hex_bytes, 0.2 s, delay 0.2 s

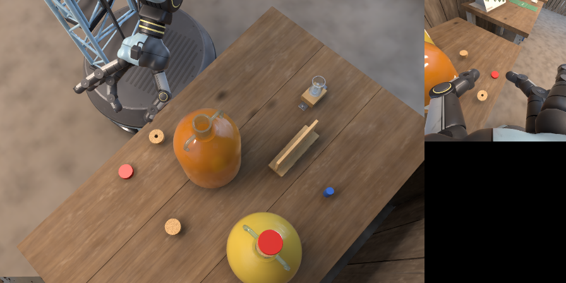R -255 847 377, -33 50 -80, -94 -12 31, 56, tips 0 -46 176, 30 124 157, 0 33 176, -30 124 157. Camera 1758, -7 94 32, 100 7 0

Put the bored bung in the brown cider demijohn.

6CD7A688D9017C776C974800800800800800800800800800800800800
